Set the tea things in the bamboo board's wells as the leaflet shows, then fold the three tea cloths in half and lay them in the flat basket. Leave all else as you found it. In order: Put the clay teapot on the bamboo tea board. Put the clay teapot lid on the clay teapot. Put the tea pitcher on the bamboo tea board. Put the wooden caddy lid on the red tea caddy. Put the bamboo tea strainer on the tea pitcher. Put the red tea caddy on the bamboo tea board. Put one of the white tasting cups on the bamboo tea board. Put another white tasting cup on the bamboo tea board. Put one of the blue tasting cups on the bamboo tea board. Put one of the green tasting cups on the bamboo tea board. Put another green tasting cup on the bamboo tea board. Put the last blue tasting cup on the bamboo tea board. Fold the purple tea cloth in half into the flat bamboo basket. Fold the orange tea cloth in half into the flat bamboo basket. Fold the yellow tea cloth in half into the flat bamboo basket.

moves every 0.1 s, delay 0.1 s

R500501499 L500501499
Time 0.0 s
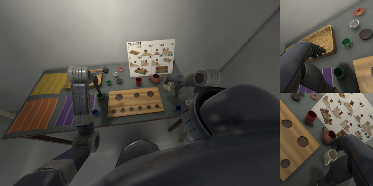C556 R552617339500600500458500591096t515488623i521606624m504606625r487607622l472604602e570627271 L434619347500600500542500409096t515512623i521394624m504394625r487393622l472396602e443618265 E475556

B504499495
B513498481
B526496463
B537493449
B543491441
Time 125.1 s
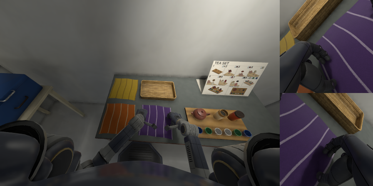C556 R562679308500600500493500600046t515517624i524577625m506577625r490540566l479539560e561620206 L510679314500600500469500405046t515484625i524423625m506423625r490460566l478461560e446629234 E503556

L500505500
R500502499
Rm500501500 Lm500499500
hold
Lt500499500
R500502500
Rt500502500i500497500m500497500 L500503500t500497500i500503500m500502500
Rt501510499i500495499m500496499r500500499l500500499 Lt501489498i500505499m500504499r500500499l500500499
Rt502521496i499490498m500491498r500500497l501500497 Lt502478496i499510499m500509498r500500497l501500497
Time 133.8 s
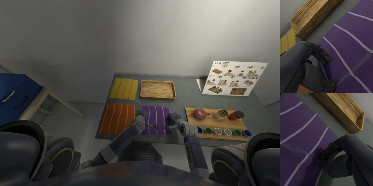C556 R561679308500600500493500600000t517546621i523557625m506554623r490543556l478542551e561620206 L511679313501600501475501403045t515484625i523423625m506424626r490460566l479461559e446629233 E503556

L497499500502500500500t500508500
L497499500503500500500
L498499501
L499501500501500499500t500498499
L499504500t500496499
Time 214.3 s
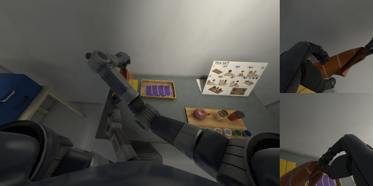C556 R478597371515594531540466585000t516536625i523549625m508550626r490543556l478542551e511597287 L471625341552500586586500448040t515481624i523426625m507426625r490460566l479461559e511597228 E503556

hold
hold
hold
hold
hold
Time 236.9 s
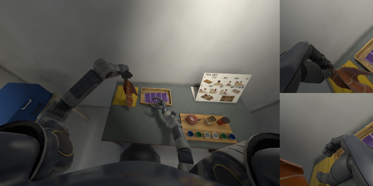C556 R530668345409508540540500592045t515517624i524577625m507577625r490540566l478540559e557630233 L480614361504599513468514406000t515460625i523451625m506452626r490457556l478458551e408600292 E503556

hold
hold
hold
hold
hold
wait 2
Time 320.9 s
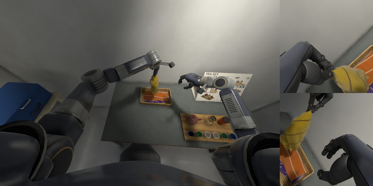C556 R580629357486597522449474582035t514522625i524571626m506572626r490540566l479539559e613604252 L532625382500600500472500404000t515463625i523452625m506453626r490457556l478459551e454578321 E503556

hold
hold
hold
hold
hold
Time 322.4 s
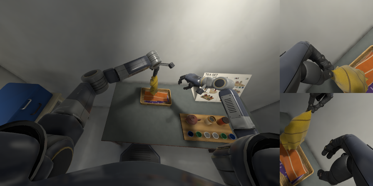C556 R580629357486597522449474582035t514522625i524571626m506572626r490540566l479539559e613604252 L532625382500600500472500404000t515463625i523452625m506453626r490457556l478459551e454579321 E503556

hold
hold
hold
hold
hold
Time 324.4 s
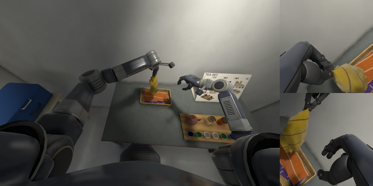C556 R577631356477595523456469584035t514522625i524571626m506572626r490540566l479539559e610609249 L530622378500600500476500403000t515463625i523452625m506453626r490457556l478459551e450578321 E503556

R491509494501505512500 L493490488500496500500
R490510494501505512500 L493490488500496501500
R490510494501504512500 L492491488500496501500
R490510494501504513500e482513489 L492491488499496500500
R491510494501505513500 L493491488499496500500
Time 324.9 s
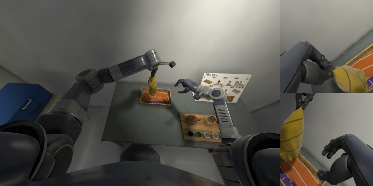C556 R572636354458587528472459586035t514522625i524571626m506572626r490540566l479539559e599617242 L526616372500600500484500401000t515463625i523452625m506453626r490457556l478459551e447578321 E503556

R491510494500505512500 L493490487500496500500
R490510494500505512500 L493490487500496500500e494495501
R490510494501505513500 L492490488500496500500
R490511494501504512500 L492491488500497500500
R490511494501504512500 L493491488500497500500
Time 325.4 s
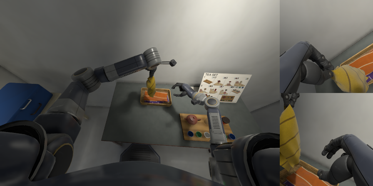C556 R566641351442574533490453588035t514522625i524571626m506572626r490540566l479539559e586625237 L522611366500600500491500400000t515463625i523452625m506453626r490457556l478459551e444576321 E503556

R490511493501505512500 L493490488500496500500
R490510493501505512500e462511497 L493490488500496500500
R489510494500504513500e455510503 L493491488499496501500
R489511494500504513500e447509509 L493491488499496501500
R490511494501505512500 L493491488500496500500
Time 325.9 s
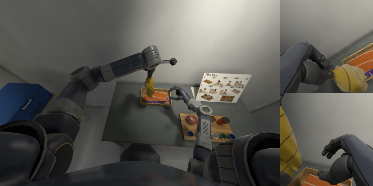C556 R560645349429558540510452587035t514522625i524571626m506572626r490540566l479539559e562631238 L519605360500600500498500400000t515463625i523452625m506453626r490457556l478459551e443574322 E503556

R490510494501505512500 L494492489500497500500
R489510494501504512500e458496515 L495493491500497500500
R489511493500504512500e471495507 L497496494
R490511493500504512500e478495503
R489511493501504513500e482496501
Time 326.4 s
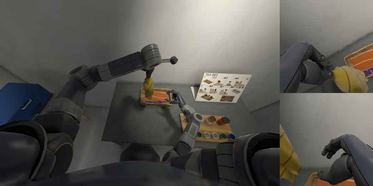C556 R554650346422540548529455585035t514522625i524571626m506572626r490540566l479539559e539629244 L517602356500600500503500400000t515463625i523452625m506453626r490457556l478459551e442574322 E503556

R489510494501504512500e485496499
R489510494501505512500e487497497
R490511494501505512500e490497496
R490510494500504511500e493498495
R492508495500503510500e496498495
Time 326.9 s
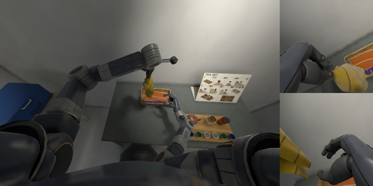C556 R549655344419521555546463581035t514522625i524571626m506572626r490540566l479539559e532627243 L517602356500600500503500400000t515463625i523452625m506453626r490457556l478459551e443574322 E503556

R494507496500502507500e498499496
R496505497500502505500e499500496
hold
hold
hold
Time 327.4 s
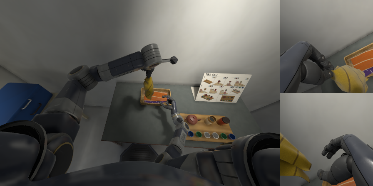C556 R547656343420514558551467579035t514522625i524571626m506572626r490540566l479539559e532627241 L517602356500600500503500400000t515463625i523452625m506453626r490457556l478459551e443574322 E503556

hold
hold
hold
L501500498
hold
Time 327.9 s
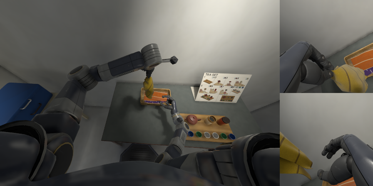C556 R547656343419514558551466579035t514522625i524571626m506572626r490540566l479539559e532627241 L517602356500600500503500400000t515463625i523452625m506453626r490457556l478459551e443574322 E503556

hold
hold
hold
hold
hold
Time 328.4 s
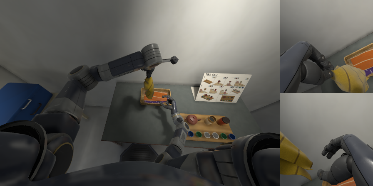C556 R547656343419514558551466579035t514522625i524571626m506572626r490540566l479539559e532627241 L517602356500600500503500400000t515463625i523452625m506453626r490457556l478459551e443574322 E503556

hold
hold
hold
hold
hold
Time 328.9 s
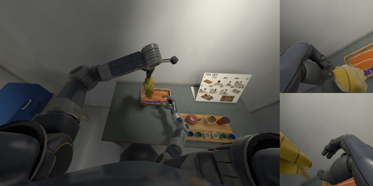C556 R547656343419514558551466579035t514522625i524571626m506572626r490540566l479539559e532627241 L517602356500600500503500400000t515463625i523452625m506453626r490457556l478459551e443574322 E503556

hold
hold
hold
hold
hold
R495500501502500499500t501503500i500497500m500497500
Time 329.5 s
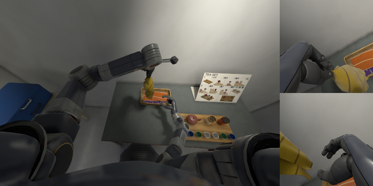C556 R547656343419514558551466579035t514522625i524571626m506572626r490540566l479539559e532627241 L517602356500600500503500400000t515463625i523452625m506453626r490457556l478459551e443574322 E503556

R489500504503500498500t501505499m500497499
R485499506503499498500t501512498i499494499m500494498r500501498l500500498
R483498508504499497500t500504499i500497499m500498499r500501500l501500500
R483499508504500497500t500508498i499495499m500496499r500501499l500500499e504501498
R484500508503500498500t500495501i500502500m500501501r500500501l500500501e507502496
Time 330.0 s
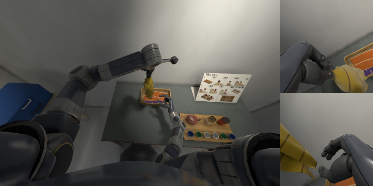C556 R540656346419514557548460578021t515531623i523566625m506567624r490541565l479539559e532627241 L517602356500600500503500400000t515463625i523452625m506453626r490457556l478459551e443573322 E503556

R486501507502500499500e506502498
R489501506501500499500i501503501
R491501505501500499500
R490502505
R490502505
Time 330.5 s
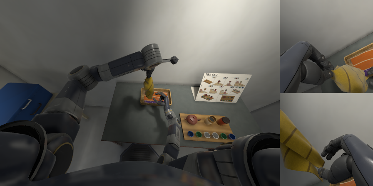C556 R533656350419514557547457577027t515526624i524568626m506567625r490540566l479539559e534628241 L517602356500600500503500400000t515463625i523452625m506453626r490457556l478459551e443574322 E503556

R491502506e506502500
R492502505e509502499
R493502504e508502499
R496501502
hold
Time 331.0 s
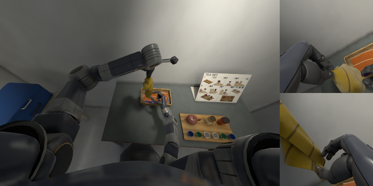C556 R529657354419514557547457577027t515526624i524568626m506567625r490540566l479539559e538629241 L517602356500600500503500400000t515463625i523452625m506453626r490457556l478459551e443574322 E503556

hold
hold
hold
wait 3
R502501496500501501500 L499501499500498500500
R504502494499502503500 L499501499500496500500
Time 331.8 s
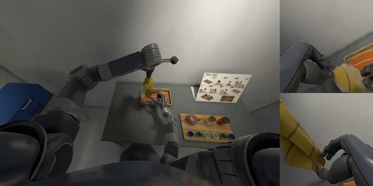C556 R529657354420514558548457577027t515526624i524568626m506567625r490540566l479539559e537628240 L517602356500600500503500400000t515463625i523452625m506453626r490457556l478459551e443574322 E503556

R506503492498504505500 L500500498500495500500
R508504490497505505500 L500500498500494500500
R507504489497505505500 L500500499500494500500
R508504489497505506500 L500501499500494500500
R508504490497505506500 L500501498501494500500e505496501
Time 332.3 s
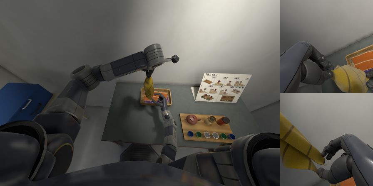C556 R533658349424510564557465574027t515526624i524568626m506567625r490540566l479539559e530626238 L517602356500600500513500401000t515463625i523452625m506453626r490457556l478459551e446573322 E503556

R507504490497505506500t500501500i500499500 L500501498500494500500
R506504491497505506500t500506499i499496499m500498499 L500500499500494500500
R505504492497505506500t500502500i500498500m500498500 L500500499500494500500
R503504492497506506500t500507498i499496499m500497499 L500500499500494500500
R502504493496506507500t500499500i500501500m500499500 L500500499500493500500
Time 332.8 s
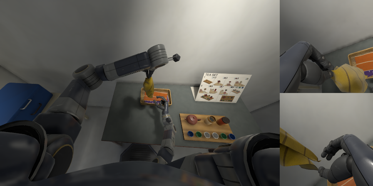C556 R536660346429506570567475570022t515529624i523565625m506566625r490540566l479539559e525624237 L517603356500600500523500403000t516463625i523452625m506453626r490457556l478459551e448573322 E503556

R499504494496506507500i500501500 L499500499500493500500
R498503495496507507500m500501501 L500500498501494500500
R498503496496508508500t500498501 L500501498501494500500
R497503497496507508500 L499501499500494501500
R497504497496507508500 L500501499500494500500
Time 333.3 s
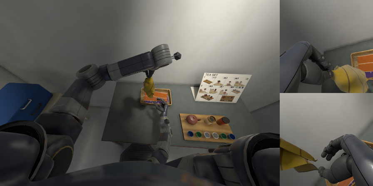C556 R536662343439502579579492561023t515528624i523565625m506566625r490540566l479539559e515618236 L517603356500600500536500407000t516462625i523452625m506453626r490457556l478459551e452573322 E503556

R496504496496507508500 L501500498500494500500
R496503496496507508500 L500500499500495500500e504496501
R497503496496507508500 L500500499500496500500e501492502
R497503496496507508500
R497503497496507507500
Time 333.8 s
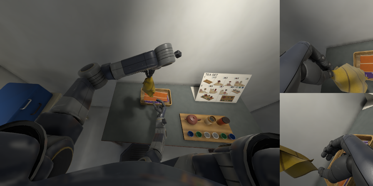C556 R535663342450500586586510550023t515528624i523565625m506566625r490540566l479539559e506612237 L517602356500600500544500410000t516462625i523452625m506453626r490457556l478459551e454570323 E503556

R498502498497505505500
R499502498498503503500
hold
hold
R500501499
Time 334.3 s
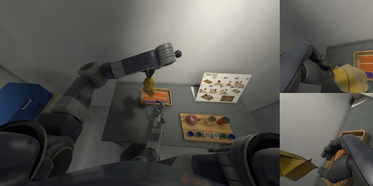C556 R535663341456500590588517544023t515528624i523565625m506566625r490540566l479539559e503609238 L517602356500600500544500410000t516462625i523452625m506453626r490457556l478459551e454570323 E503556

hold
hold
hold
hold
hold
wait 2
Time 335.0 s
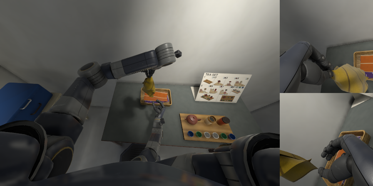C556 R535663341456500590588517544023t515528624i524565625m506566625r490540566l479539559e504609238 L517602356500600500544500410000t516462625i523452625m506453626r490457556l478459551e454570323 E503556

hold
hold
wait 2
R499500501500500502500
R497501503499500504500
R496501505499500507500
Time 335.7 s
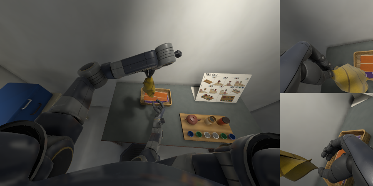C556 R534664342456500590588520544023t515528624i524565625m506566625r490540566l479539559e503609238 L517602356500600500544500410000t516462625i523452625m506453626r490457556l478459551e454570323 E503556

R496501506499500508500
R496502506498499509500
R495501507498499509500
R495501507498500508500
R494501508499500508500
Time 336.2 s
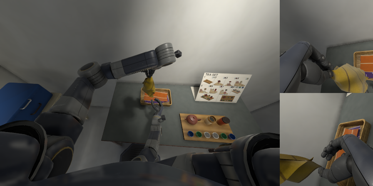C556 R531664346455495589583535543023t515528624i524565625m506566625r490540566l479539559e504609238 L517602356500600500544500410000t516462625i523452625m506453626r490457556l478459551e454570323 E503556

R494501509499500506500
R494499510
R494499510500500501500
R495499510
R495500509
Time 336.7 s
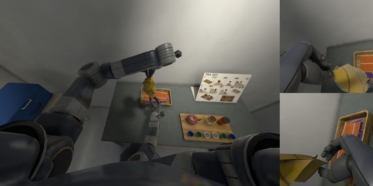C556 R528663352456493589581540543023t515528624i524565625m506566625r490540566l479539559e504609242 L517602356500600500544500410000t516462625i523452625m506453626r490457556l478459551e454570323 E503556

R496500507
R498500504
R499500500
hold
hold
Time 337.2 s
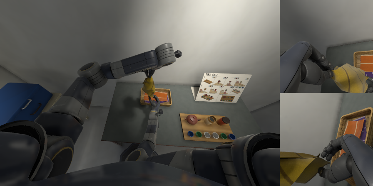C556 R527663355456493589581540543023t515528624i524565625m506566625r490540566l479539559e503609244 L517602356500600500544500410000t516462625i523452625m506453626r490457556l478459551e454570323 E503556

R500501499
hold
hold
hold
hold
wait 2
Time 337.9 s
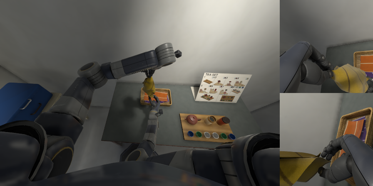C556 R527663355456493589581540543023t515528624i524565625m506566625r490540566l479539559e503609244 L517602356500600500544500410000t516462625i523452625m506453626r490457556l478459551e454570323 E503556

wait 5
Rt500505500i500497500m500496500
Ri500496500m500495500
Rt500505500i500496500m500495500
Rt500505500i500496500m500495500
Rt500505500i500496500m500495500
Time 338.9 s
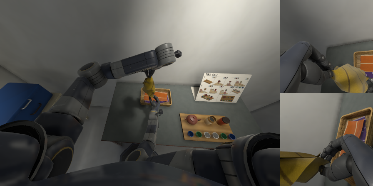C556 R527663355456493589581540543014t515533625i524562625m506561625r490540566l479539559e503609244 L517602356500600500544500410000t516462625i523452625m506453626r490457556l478459551e454570323 E503556

Rt500505500i500495500m500495500
Rt500505500i500495500m500494500
Rt500505500i500495500m500494500
Rt500505500i500495500m500494500
Rt500506500i500495500m500494500
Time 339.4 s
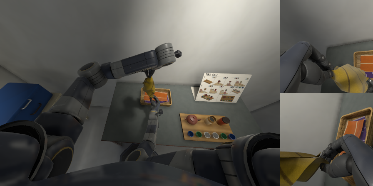C556 R527663355456493589581540543000t515540625i524555626m507553626r490540566l479539559e503609244 L517602356500600500544500410000t516462625i523452625m506453626r490457556l478459551e454570323 E503556

Rt500507499i500494499m500494499
Rt500505499i500494499
Rt500510497i499496499m499493497
Rt501518493i497493497m498490494r500500498l500500498
Rt502527489i496489495m498486492r500500497l501500497
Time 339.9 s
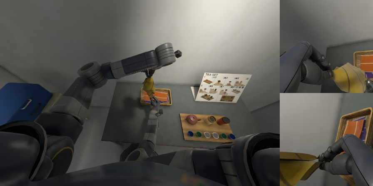C556 R527663355456493589581540543000t515539626i524550626m507551627r490540566l479539559e503609244 L517602356500600500544500410000t516462625i523452625m506453626r490457556l478459551e454570323 E503556

Rt503528489m498486492
Rr500500497l501501497
Rr500500497
Rl500500498
Rr499500497l500500498
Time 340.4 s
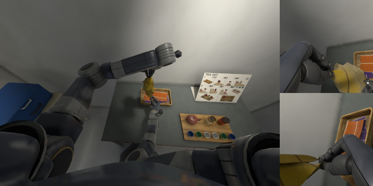C556 R527663355456493589581540543000t514540626i524548625m505550626r491540561l479540555e503609244 L517602356500600500544500410000t516462625i523452625m506453626r490457556l478459551e454570323 E503556

Rl500500498
Rr500501497l500501498
Rr500501498l500501498
hold
Rr500501499l500501499
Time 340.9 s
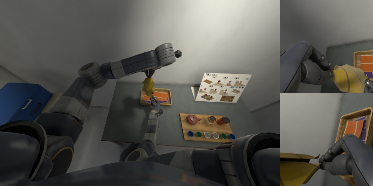C556 R527663355456493589581540543000t514540626i524548625m505550626r490541557l478541552e503609244 L517602356500600500544500410000t516462625i523452625m506453626r490457556l478459551e454570323 E503556

hold
Rr500501499
Rr499501499
hold
hold
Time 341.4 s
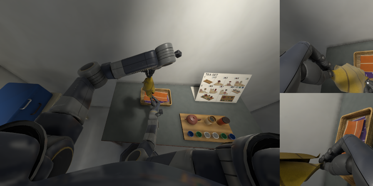C556 R527663355456493589581540543000t514540626i524548625m505550626r490542556l478542551e503609244 L517602356500600500544500410000t516462625i523452625m506453626r490457556l478459551e454570323 E503556

Rr500501500
hold
hold
R501499499501498499500 L498501499500501500500
R503497499501496497500e510509491 L497502499500502500500
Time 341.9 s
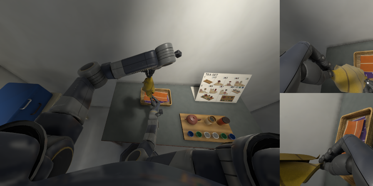C556 R527663355455493589580540544000t514540626i524548625m505550626r490543556l478542551e504610243 L517602356500600500544500410000t516462625i523452625m506453626r490457556l478459551e454570323 E503556

R504496499501495496500 L496502499500503500500
R505495500502494496500 L495502498500503500500
R505495500502494496500 L495503498500503500500
R505495500502494495500 L495503499500504500500
R505494500502493495500t504527489 L494503500500504500500
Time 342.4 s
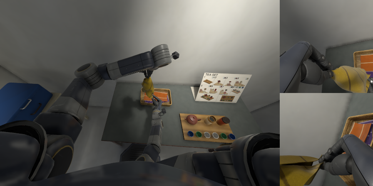C556 R529660355445495583578532554000t514540626i524548625m505550627r490543556l478542551e511616238 L514604356500600500538500408000t516462625i523452625m506453626r490457556l478459551e450572323 E503556

R506494500503493495500 L494503499500504500500
R507493500503492494500 L494503499500504500500
R507492500503492494500 L494503499500504500500
R507492500503492494500 L493503499500505500500
R506492500503491493500 L493503499500505500500
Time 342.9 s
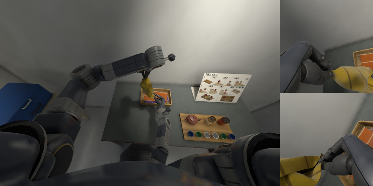C556 R532656355433497574572521566000t514540626i524548625m505550627r490543556l478542551e522622235 L511605357500600499530500405000t516462625i523452625m506453626r490457556l478459551e444573322 E503556

R506491500503491493500 L492504499500505500500
R507491500503491493500 L493504499500506500500
R508491501503490493500 L493503500501505500500
R508490501503490493500 L493503500501505500500
R508489501503490492500 L492503500500506500500e486499497
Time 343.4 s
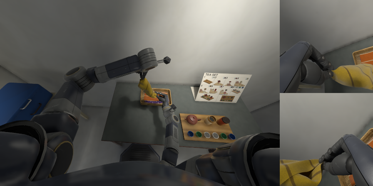C556 R536651356421504561561508579000t513540626i524548625m505550627r490543556l478542551e535627234 L507607357499600500521500402000t515462625i523452625m506453626r490457556l478459551e437575320 E503556

R507489501503490492500 L492503500500506500500
R507487501500491491500 L492503500500506500500
R506486501497493489500 L493503500500506499500
R506485501496495488500 L493502500500506500500
R506485501495496488500 L493502499500506500500
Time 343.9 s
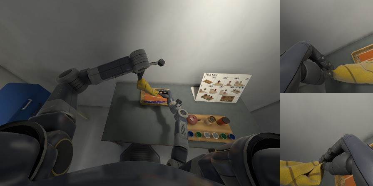C556 R539645356415520548549499587000t513540626i524548625m505550627r490543556l478542551e545630236 L503608358500600500509500400000t515462625i523452625m506453626r490457556l478459551e430576318 E503556

R506485501494496487500 L493502500500506500500
R506484501494496487500 L494502501500505500500
R505484501494496487500 L494502501500505500500
R505484501495495487500 L494502500500506500500
R505484501495495488500 L495502500500506500500
